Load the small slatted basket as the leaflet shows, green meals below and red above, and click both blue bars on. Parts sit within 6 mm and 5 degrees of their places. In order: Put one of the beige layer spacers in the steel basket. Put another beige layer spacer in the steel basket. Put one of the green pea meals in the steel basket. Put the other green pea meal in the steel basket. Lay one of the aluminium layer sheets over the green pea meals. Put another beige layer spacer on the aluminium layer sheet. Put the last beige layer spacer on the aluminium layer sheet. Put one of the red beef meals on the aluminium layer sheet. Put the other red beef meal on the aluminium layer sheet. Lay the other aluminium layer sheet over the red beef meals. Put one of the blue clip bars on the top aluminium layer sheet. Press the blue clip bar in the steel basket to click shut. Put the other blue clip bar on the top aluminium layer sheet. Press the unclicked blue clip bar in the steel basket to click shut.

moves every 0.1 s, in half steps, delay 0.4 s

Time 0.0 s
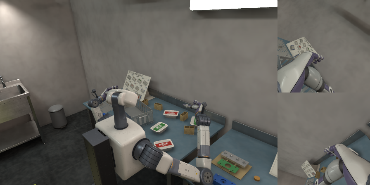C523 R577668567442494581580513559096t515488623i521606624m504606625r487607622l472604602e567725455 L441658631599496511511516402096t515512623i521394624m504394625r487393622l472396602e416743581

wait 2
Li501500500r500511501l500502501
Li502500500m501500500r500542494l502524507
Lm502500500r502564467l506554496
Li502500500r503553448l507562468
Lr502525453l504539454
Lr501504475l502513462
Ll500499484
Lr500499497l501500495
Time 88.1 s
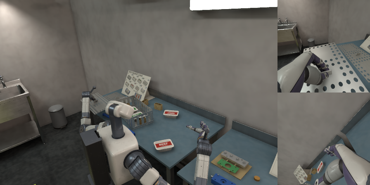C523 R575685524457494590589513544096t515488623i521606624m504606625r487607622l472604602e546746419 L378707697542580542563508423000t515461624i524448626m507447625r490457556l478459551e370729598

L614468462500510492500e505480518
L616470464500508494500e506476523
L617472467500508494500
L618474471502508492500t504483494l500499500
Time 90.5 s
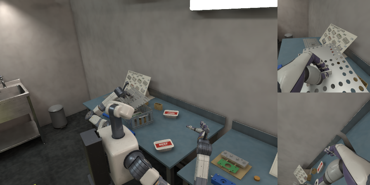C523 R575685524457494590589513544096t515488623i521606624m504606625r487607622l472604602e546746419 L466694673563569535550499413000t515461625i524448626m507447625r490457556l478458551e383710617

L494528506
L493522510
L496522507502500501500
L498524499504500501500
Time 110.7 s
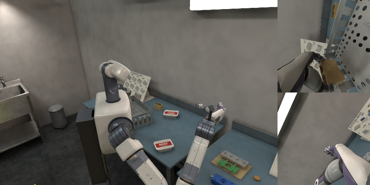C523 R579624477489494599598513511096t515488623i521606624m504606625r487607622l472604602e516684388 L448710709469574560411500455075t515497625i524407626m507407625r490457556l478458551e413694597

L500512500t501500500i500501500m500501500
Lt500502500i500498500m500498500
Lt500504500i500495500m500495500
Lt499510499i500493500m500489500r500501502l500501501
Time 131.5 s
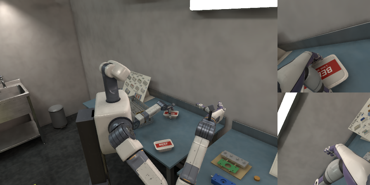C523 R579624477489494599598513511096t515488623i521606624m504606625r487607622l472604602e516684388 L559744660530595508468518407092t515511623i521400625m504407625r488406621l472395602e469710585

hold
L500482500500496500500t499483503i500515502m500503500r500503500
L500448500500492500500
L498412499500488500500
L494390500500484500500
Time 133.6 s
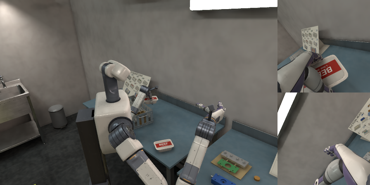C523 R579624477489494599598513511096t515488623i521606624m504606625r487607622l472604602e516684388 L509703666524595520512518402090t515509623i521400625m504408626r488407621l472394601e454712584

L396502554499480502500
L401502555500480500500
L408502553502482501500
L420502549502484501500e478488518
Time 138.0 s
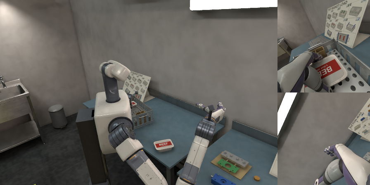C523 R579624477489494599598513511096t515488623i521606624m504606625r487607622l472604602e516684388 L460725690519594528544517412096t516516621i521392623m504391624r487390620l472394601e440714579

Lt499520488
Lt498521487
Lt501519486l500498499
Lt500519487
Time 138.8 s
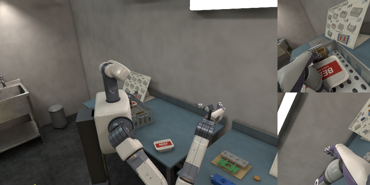C523 R579623478489494599598513511096t515488623i521606624m504606625r487607622l472604602e516684388 L460725691519594528544518412096t516520619i521390622m504389623r487389620l473394601e440713580

L505428491494502500500t500505498i500503502m500503502l500502501
L502430492488500505500t499492506
L499440502480496511500t499484509l500501501
L498448506474496515500t499488505
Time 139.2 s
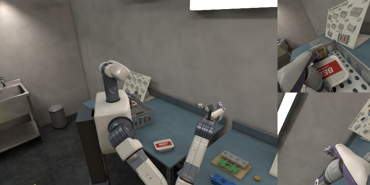C523 R578623478489494599598513511096t515488623i521606624m504606625r487607622l472604602e516684388 L459724691519594528544518412096t516521619i521390622m504389623r487389620l472392600e440713580

L496454505472496516500t499492503
L498458501474498515500
L499468498484498510500t500498501
L499484498
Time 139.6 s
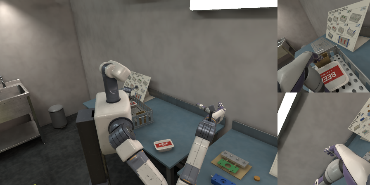C523 R579624476489494599598513511096t515488623i521606624m504606625r487607622l472604602e516684388 L460709689514597520544512411096t515520620i521393624m504392625r487391621l472393601e441707592

L498496499498500501500
hold
hold
hold
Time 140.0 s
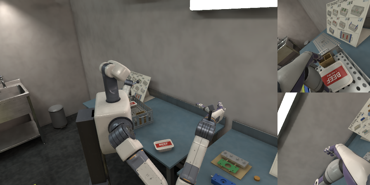C523 R579624477489494599598513511096t515488623i521606624m504606625r487607622l472604602e516684388 L459703689506600506545503411096t515514622i521393624m504392625r487391621l472394601e442702600

L500506500
L500536500
L499568502e492520470
L499580502e491522468
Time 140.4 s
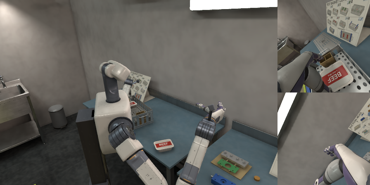C523 R579624477489494599598513511096t515488623i521606624m504606625r487607622l472604602e516684388 L459702689505600505545502411096t515514622i521393624m504392625r487391621l472394601e442702601

L501568502e494518473
L500558500
L500546500t500495502i500505502m500505501r500506501l500504503
L497530503i500503501m500502500
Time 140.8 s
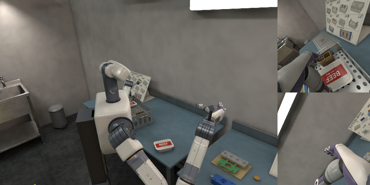C523 R579624477489494599598513511096t515488623i521606624m504606625r487607622l472604602e516684388 L459709689505600505545502411096t515514622i521393624m504392625r487391621l472394601e441704598

L498512508i500504501m500504500r500504501
L496504505i500501500m500499500r500503500l500502501
Li500501500m500502500r500501500l500501500
hold
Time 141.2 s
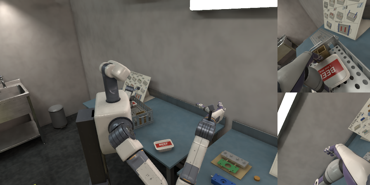C523 R579624477489494599598513511096t515488623i521606624m504606625r487607622l472604602e516684388 L459722689505600505545502411096t515512623i521395624m504394625r487394621l472396602e440707593

L500498500t500499500i500507500m500506500r500505500
Li500513500m500513500r500512500l500503502
Li500505500m500513500
Lt500493502i500500501m500499500r500499500l500505503
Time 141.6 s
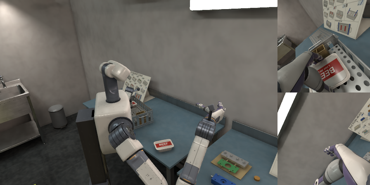C523 R579624477489494599598513511096t515488623i521606624m504606625r487607622l472604602e516684388 L458722690505600505545502411096t515509624i521397625m504395625r487398622l472399604e440707593

Lt500485504i500500502r500499500
Lt499479504i500504501m500496500
Lt499483503i500507501m500501500r501500500
Lt499486502i500508501m500503500r501501500
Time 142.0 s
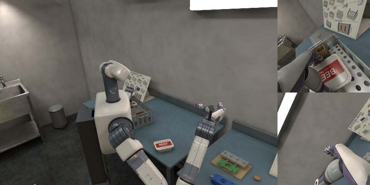C523 R579624477489494599598513511096t515488623i521606624m504606625r487607622l472604602e516684388 L458722690505600505545502411093t516513622i521404625m504406625r487406622l472401605e440707593

Lr501502501
hold
hold
L501500496
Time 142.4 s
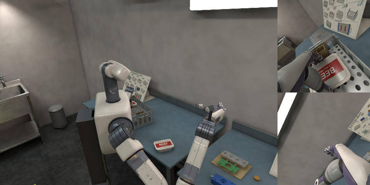C523 R579624477489494599598513511096t515488623i521606624m504606625r487607622l472604602e516684388 L458722690506600505545502411092t515507624i521400625m504400625r487400621l472404607e440707593

L502500494r500501500
L500500492
L500500492t499491502i500507501m500502500
L500500494t500497500i500502500m500501500r500501500
L501500496t500501500i500499500m500499500r500499500l500499500
Lt500502500i500497500m500497500r500497500l500498499
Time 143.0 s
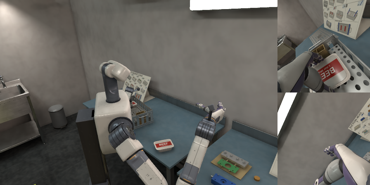C523 R579624477489494599598513511096t515488623i521606624m504606625r487607622l472604602e516684388 L459722690505600505545502411092t515507624i521401625m504400625r488400622l472404607e440707593

hold
hold
Lt500504499i500495499m500494500r500495500l499493496
Lt500506498i500494498m500494499r500493499l500491495
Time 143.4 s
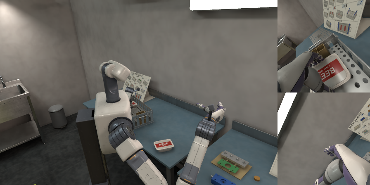C523 R579624477489494599598513511096t515488623i521606624m504606625r487607622l472604602e516684388 L459722689505600505545502411094t515509624i521400625m504400625r488400621l472404607e440707592

Lt500505498
Lt500502499
Ll500497498
Ll499497498
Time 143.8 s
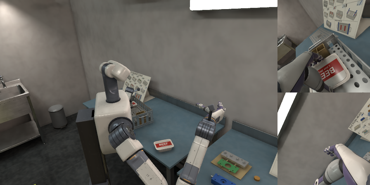C523 R579624477489494599598513511096t515488623i521606624m504606625r487607622l472604602e516684388 L459722689505600505545502411096t515512623i522395624m504394625r487395622l472402606e440707592

hold
Ll499498499
hold
Ll499497498
L500492500l499496498
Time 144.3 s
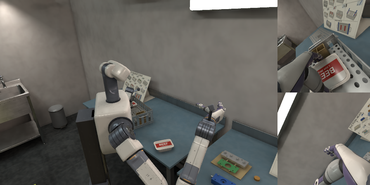C523 R579624477489494599598513511096t515488623i521606624m504606625r487607622l472604602e516684388 L459722689505600505545502411096t515515622i522391623m504391624r487391621l473398603e440707592

L500480500
L500464500t500503498i500497498m500496498r500497498l500496497
L500450500l500496497
L500436500r500497498
L500424500l499497498
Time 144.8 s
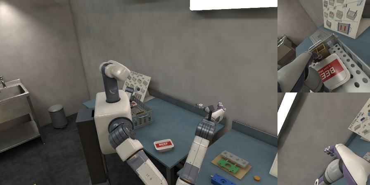C523 R579624477489494599598513511096t515488623i521606624m504606625r487607622l472604602e516684388 L459721689505600505545502411096t515515622i522391623m504391624r487391621l472396602e440707593

L500424500l499497498e498474535
L500436500
L500456500
L500480500500502500500
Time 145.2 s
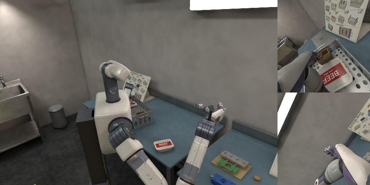C523 R579624477489494599598513511096t515488623i521606624m504606625r487607622l472604602e516684388 L459711689505600506545502411096t515518620i522389621m504388622r487388619l473395602e441705596

hold
hold
hold
hold
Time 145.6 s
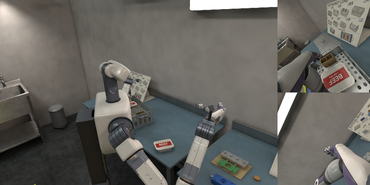C523 R579624477489494599598513511096t515488623i521606624m504606625r487607622l472604602e516684388 L459699689505600506545503411096t515518620i522389621m504387622r487387618l473394601e441701602

B501498503
B504493511
Ll499497498 B508486524
B512478536
Ll499496497 B516471547
B518464556
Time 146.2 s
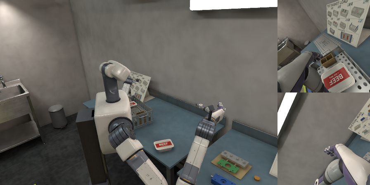C523 R579624477489494599598513512096t515488623i521606624m504606625r487607622l472604602e517684388 L458699689505600506545503410096t515518620i522389621m504387622r487387618l473394601e441701602

B518458564
Ll499496497 B519452571
B517449574
B514447575
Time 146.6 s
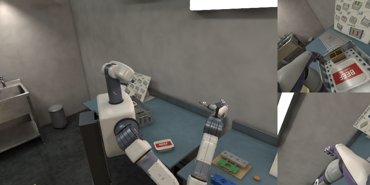C523 R587623485477494597596513524096t515488623i521606624m504606625r487607622l472604602e540684389 L441699680505600506555502417096t515518620i522389621m504387622r487387618l472392600e433701589

B512446576
B508448573
B504452568
B501455563
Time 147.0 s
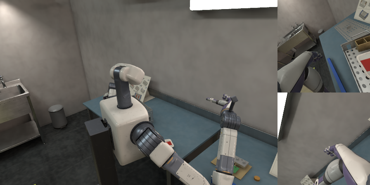C523 R597624496456494590589513544096t515488623i521606624m504606625r487607622l472604602e572684393 L413699655503600507572502431096t515518620i522389621m504387622r487387618l472391599e424701563

B499462554
B498469545
B498477533
B498485521
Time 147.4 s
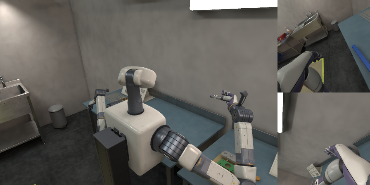C523 R601624506438494578577513563096t515488623i521606624m504606625r487607622l472604602e598684399 L386699621502600508585503448096t515518620i522389621m504387622r487387618l472391599e417701535

B499494509
hold
hold
hold
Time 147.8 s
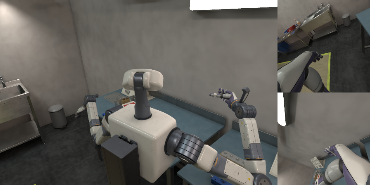C523 R600624511429494570569513571096t515488623i521606624m504606625r487607622l472604602e607684403 L374699600501600508591503458096t515518620i522389621m504387622r487387618l472391599e414701521

hold
hold
L535506496502506501500
L570514496506512500500
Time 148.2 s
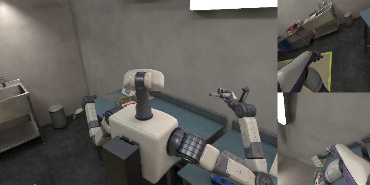C523 R600624512428494569568513572096t515488623i521606624m504606625r487607622l472604602e609684404 L372700597501600508591503460096t515518620i522389621m504387622r487387618l472391599e414701519

L598520494507518498500
L607518493509518499500
L614520491509520499500
L614520491509520499500e541532462
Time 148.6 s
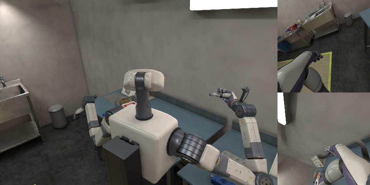C523 R600623512428494569568513572096t515488623i521606624m504606625r487607622l472604602e609684404 L376700597501600509590503457096t515518620i522389621m504387622r487387618l472391599e417703517

L611522492507520496500e538526464
L611522492507520496500e540524464
L611522492507522496500e542524465
L612520488507522496500e541522462
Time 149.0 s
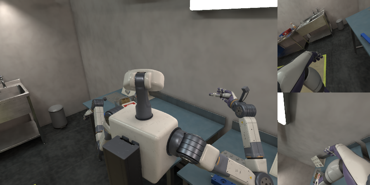C523 R600624512428494569568513572096t515488623i521606624m504606625r487607622l472604602e609684404 L397704596502599515584506447096t515518620i522389621m504387622r487387618l472391599e426710510

L612520484507520496500e540520460
L611520480507520496500e532516456
L610522475508520494500e505510451
L607520470508520494500e477500453
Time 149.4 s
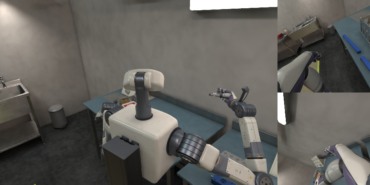C523 R600624512428494569568513572096t515488623i521606624m504606625r487607622l472604602e609684404 L417708594506598519577507437096t515518620i522389621m504387622r487387618l472391599e432714505

L605520463508522494500e465496456
L604520461508522494500e461492463
L601520456506520494500e473494466
L602520454506520494500e470492474
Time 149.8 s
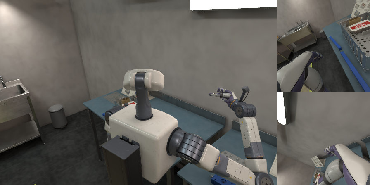C523 R600624512428494569568513572096t515488623i521606624m504606625r487607622l472604602e609684404 L439711591511597523568510427096t515518620i522389621m504387622r487387618l472391599e437717496

L601518451506522494500e483496474
L599518449506522494500e496498474
L598518446506522494500e491496483
L599518445506522494500e492498485
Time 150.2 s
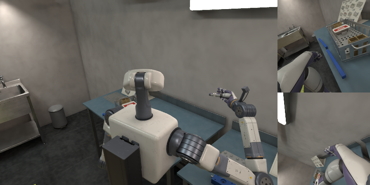C523 R600623512428494569568513572096t515488623i521606624m504606625r487607622l472604602e609684404 L463716582519595526556512418096t515518620i522389621m504387622r487387618l472391599e429716487

L597518444506522494500e500500487
L597518444505520491500e502500492
L597520444505520491500e502500501
L596518446504522493500e513504498
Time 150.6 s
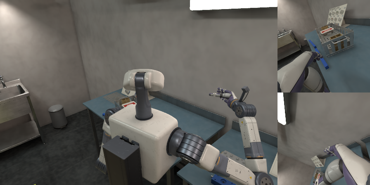C523 R600624512428494569568513572096t515488623i521606624m504606625r487607622l472604602e609684404 L481719573525593528546514412096t515518620i522389621m504387622r487387618l472391599e428715484

L597518444504522493500e514506509
L596516446504522493500e513506519
L584516452504518493500e516506515
L568514462504516495500
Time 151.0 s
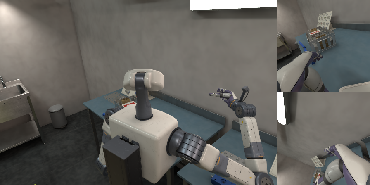C523 R600624512428494569568513572096t515488623i521606624m504606625r487607622l472604602e609684404 L503723561534590527532516407096t515518620i522389621m504387622r487387618l472391599e429716482

L541508477501510496500
hold
hold
hold
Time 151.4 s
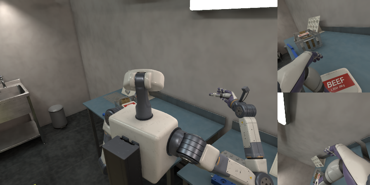C523 R600624512428494569568513572096t515488623i521606624m504606625r487607622l472604602e609684404 L521726550541588525520518404096t515518620i522389621m504387622r487387618l472391599e433717484

hold
hold
hold
hold
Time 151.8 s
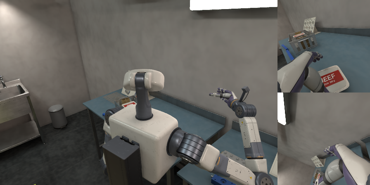C523 R600624512428494569568513572096t515488623i521606624m504606625r487607622l472604602e609684404 L524727548543587524517518403096t515518620i522389621m504387622r487387618l472391599e434717484

L498500501
hold
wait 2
L506526502
L511552505
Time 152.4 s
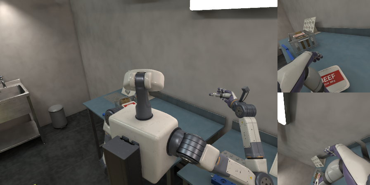C523 R600624512428494569568513572096t515488623i521606624m504606625r487607622l472604602e609684404 L524727548543587524517518403096t515518620i522389621m504387622r487387618l472391599e434717484

L511566505
L509564505e492498498
L504558501e492498500
L502548501
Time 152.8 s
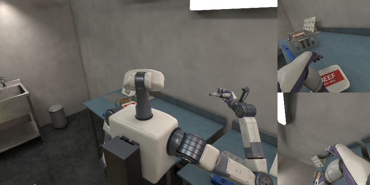C523 R600624512428494569568513572096t515488623i521606624m504606625r487607622l472604602e609684404 L525731549543587524517518403096t515518620i522389621m504387622r487387618l472391599e434717483

L500528500
hold
Ll499499500
Lt500496502i499505503m500506503r500506503l499505504
